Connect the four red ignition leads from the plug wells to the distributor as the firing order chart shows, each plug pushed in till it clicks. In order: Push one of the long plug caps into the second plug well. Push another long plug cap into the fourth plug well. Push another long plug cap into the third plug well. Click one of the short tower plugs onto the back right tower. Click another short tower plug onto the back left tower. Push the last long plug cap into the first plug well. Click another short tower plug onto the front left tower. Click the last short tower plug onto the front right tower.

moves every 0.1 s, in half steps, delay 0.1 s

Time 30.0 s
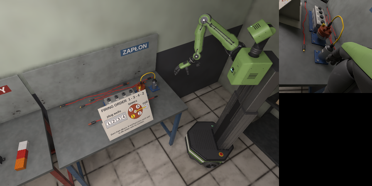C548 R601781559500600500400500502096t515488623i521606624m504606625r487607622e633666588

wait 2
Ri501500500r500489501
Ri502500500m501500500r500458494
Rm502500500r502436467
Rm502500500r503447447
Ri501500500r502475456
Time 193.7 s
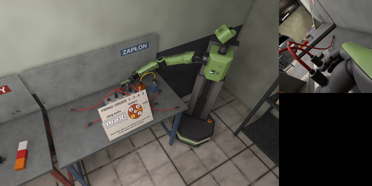C548 R464810530495529404400504506035t516523624i524570626m506576625r490540566e556769588

R500482534498494498500t501523494i499489497m500491497r500500497
R502478542498492498500t500501500i500498500m500497500r499500500
R504476540500492498500m500496501r500500501
R506478532500492500500t499489503m500501501
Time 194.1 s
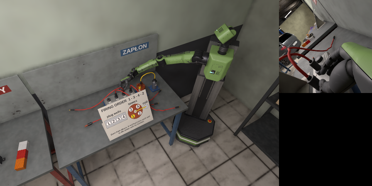C548 R464806537500528404400505501018t516534622i523564624m506571624r490540565e556766589

R504488518t500495501m500497500
Ri500501500m500498500
hold
hold
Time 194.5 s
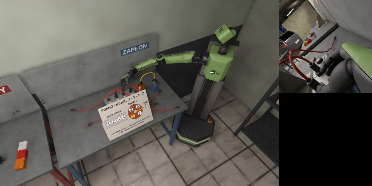C548 R464804540503528404400505498027t515526624i524568625m506569625r490540566e555764589

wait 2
R502496500
R502490500
R500480500e500482500
R500470500e500470500
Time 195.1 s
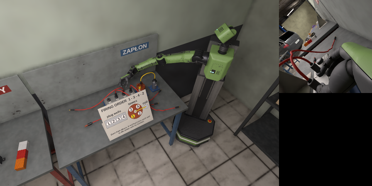C548 R464803540503528404400505498027t515526624i524568625m506569625r490540566e555763589

R502460498e500460500
R504454498e500456500
R502446500e498452502
R502446500e498450502
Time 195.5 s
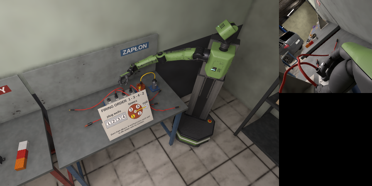C548 R464793540503528404400505498027t515526624i524568625m506569625r490540566e555752589

R502454500e500454500
R502456500e500456500
R502454500e500456500
R502454500e500456500
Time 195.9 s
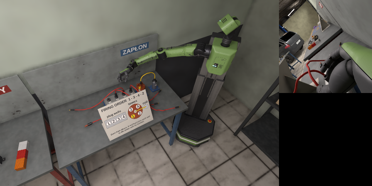C548 R464783540503528404400505498027t515526624i524568625m506569625r490540566e555744589

R504452500e500456500
R504454500e500456500
R502456500500502500500e500456500
R502458500e500458500
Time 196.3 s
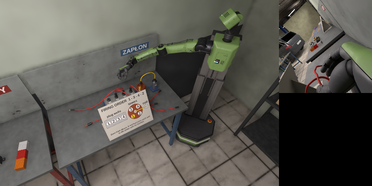C548 R464773540504528404400505498027t515526624i524568625m506569625r490540566e555734589

R502454498e500456500
R502452498e500454500
R502452500e500454500
R504456500e500456500
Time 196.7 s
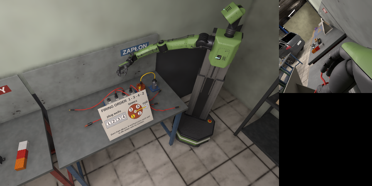C548 R464762540503528404400505498027t515526624i524568625m506569625r490540566e555722589

R504454500e500456500
R502456500e500456500
R502458500e500458500
R502466500e502462500
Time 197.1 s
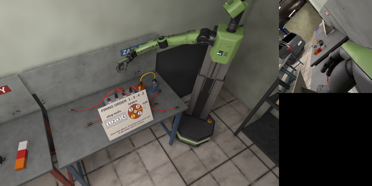C548 R464753540503528404400505498027t515526624i524568625m506569625r490540566e555715589

R502474500e502472500
R502484500e500484500
hold
hold
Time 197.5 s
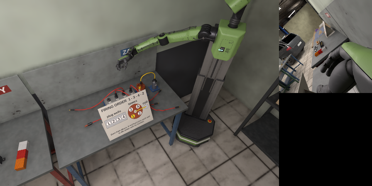C548 R465748540503528404400505499027t515526624i524568625m506569625r490540566e555708589

hold
B497500506
B489500520
R502496498 B479499536
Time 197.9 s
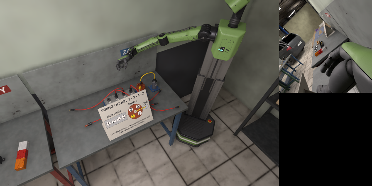C548 R465748539503528404400505498027t515526624i524568625m506569625r490540566e555708589

R504496498 B471499549
B466498557
R502498502 B464498561
B464498561
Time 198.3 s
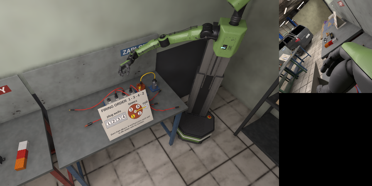C548 R476747516520528406402505481027t515526624i524568625m506569625r490540566e556708580

B468499555
B474499545
R500500500 B483500531
R500500500 B493500514
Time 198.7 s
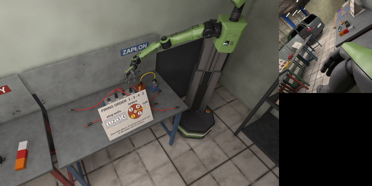C548 R488748500533528410406505467027t515526624i524568625m506569625r490540566e558708575

R497500501
hold
hold
hold
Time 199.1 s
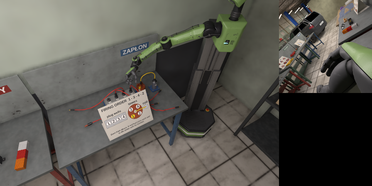C548 R489748498535528411406505465027t515526624i524568625m506569625r490540566e558708574

hold
hold
hold
hold
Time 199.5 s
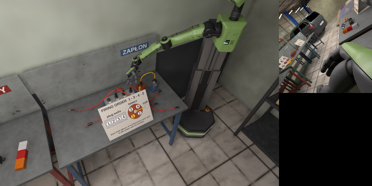C548 R490747498535528411407505465027t515526624i524568625m506569625r490540566e558708574

hold
R504502484506502500500
R509506465510506502500
R516510451515510501500
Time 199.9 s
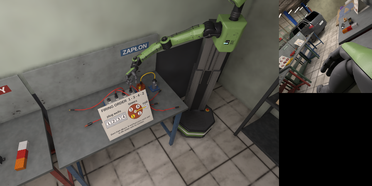C548 R490748496535530411406506466027t515526624i524568625m506569625r490540566e558707574

R524514443518512503500
R532514444518514504500
R539514448518514504500
R544514457515514506500
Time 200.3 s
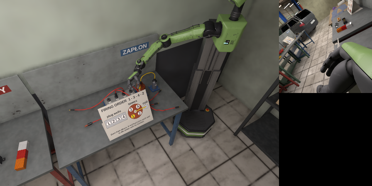C548 R495752483525542413403508476028t515526624i524568625m506569625r490540566e556702577

R548514462515516506500
R554514471513516505500
R557516479511516504500
R561516486511518504500
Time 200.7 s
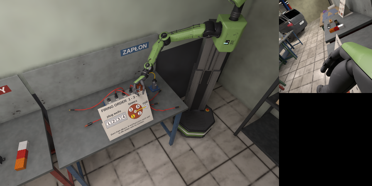C548 R504755476515551415401506487028t515526624i524568625m506569625r490540566e556700577

R565518497509518503500
R570522507510520502500
R573524517509522499500
R574526524508522496500
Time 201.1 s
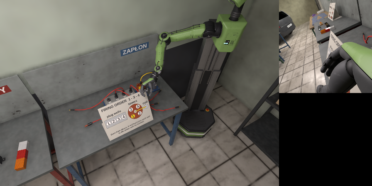C548 R518759475501558418400504501028t515526624i524568625m506569625r490540566e556702579

R574528530508524495500
R575530534509526493500
R576532537511528489500
R571536537511530487500
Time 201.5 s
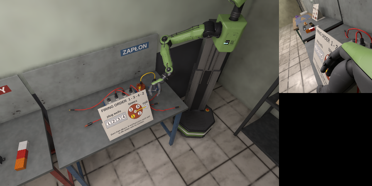C548 R534765481489563423402507520028t515526624i524568625m506569625r490540566e561712582

R566538535513528483500
R561540531513528483500
R556542527513528481500
R551546523514526480500
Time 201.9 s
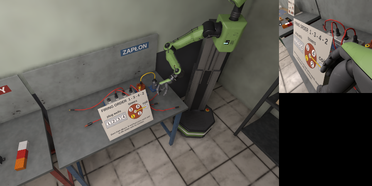C548 R550775490480572434412516545028t515526624i524568625m506569625r490540566e575733583

R548548520516524480500
R546550515516524480500
R545550510517522478500
R545552506517522478500
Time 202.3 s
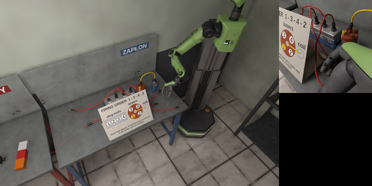C548 R560786495480582446425523562028t515526624i524568625m506569625r490540566e587746577

R544554503518522479500
R541554498518522479500
R538556495520522480500
R536556494520522480500
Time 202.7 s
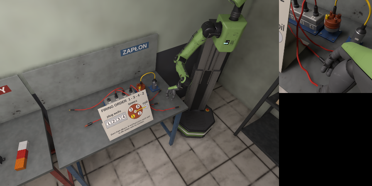C548 R570798496487591461441524577028t515526624i524568625m506569625r490540566e598753566

R534556495522520482500
R533556497521520484500
R532556501523522485500
R534554506525522486500
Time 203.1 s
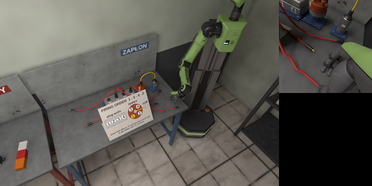C548 R577809496493597476455518587028t515526624i524568625m506569625r490540566e604754556

R537552510525520486500
R537548514524516488500
R538540518523514489500
R534530519518510492500
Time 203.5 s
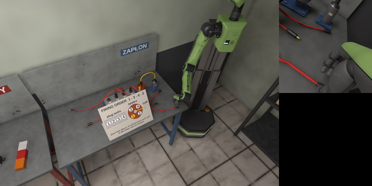C548 R586822499502600498471503596028t515526624i524568625m506569625r490540566e612753542

R527522514513508494500
R514512507
hold
R501500503500500500500
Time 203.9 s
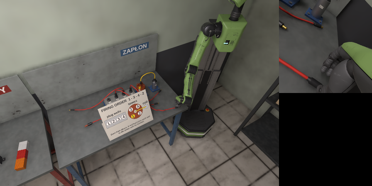C548 R591826502506600506476496597028t515526624i524568625m506569625r490540566e614753539

hold
R500502500
R497512497
R493522495501502498500
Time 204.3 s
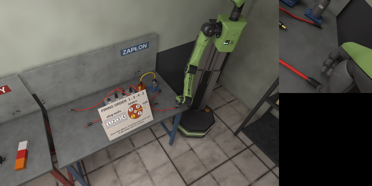C548 R591827502506600505476496597028t515526624i524568625m506569625r490540566e614753539

R495526496
R497526497
R500522500498500499500
R501516503498500499500
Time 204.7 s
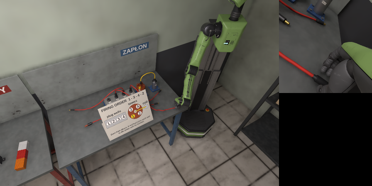C548 R590832501507600506477496597028t515526624i524568625m506569625r490540566e614751534

R501508503
Rt500499501
hold
Rt500498501
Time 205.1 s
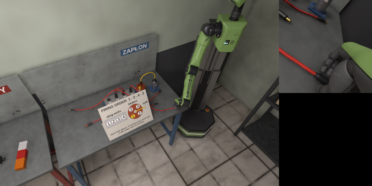C548 R590834501507600505477497597026t515527624i524568625m506569625r490540566e614750533

Rt500501501i500496500m500496500
Rt500503500i500495500m500495500
Rm500495500
Rt500504500i500495500m500495500
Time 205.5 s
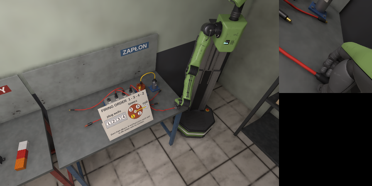C548 R590833501507600504477498597021t515529624i524565625m506565625r490540566e614750533

Ri500495500m500495500
Ri500495500m500495500
Rt500504500i500495500m500495500
R499506508t500505500i500495500m500495500
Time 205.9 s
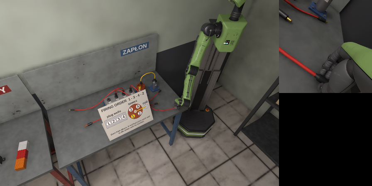C548 R590833501507600504477498597015t515530624i524560625m506560625r490540566e614750533

Rt500501500i500494500m500497500
Rt501507498i499497499m500497498r500500499
Rt501514495i499495497m499494496r500500497
Rt502522492i498493496m499492495
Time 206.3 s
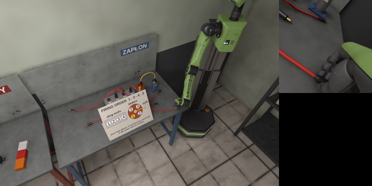C548 R590833501507600504477498597012t515530625i524557626m507557625r490540566e614750533

R500504506t502520494m499493497r500500497
R499496508502500501500r500500497
R499486508i499492497m500492497
R497472501499498502500r500500497
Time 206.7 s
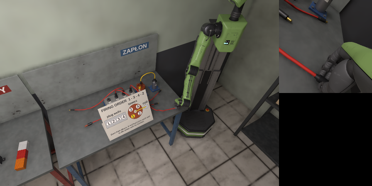C548 R590833501507600504477497597010t515532624i523557625m506557625r490540562e614751534

R500464500497496503500
R501464503m499491496r500501497
R502470505499498502500
R501482503
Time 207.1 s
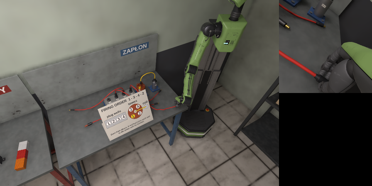C548 R590826501505600503475498597010t515532624i524557625m507557625r490541559e613754541

Rt503518494r500501498
R500500500500500500500
hold
R500500500r500501499
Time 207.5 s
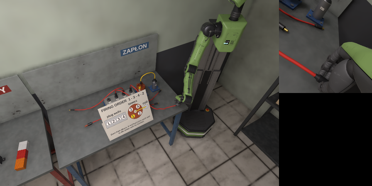C548 R590824501504600503474498597010t515532624i524557625m507557625r490542556e613754542

hold
R501500503492498504500
R506502507485498507500
R514502514478498509500
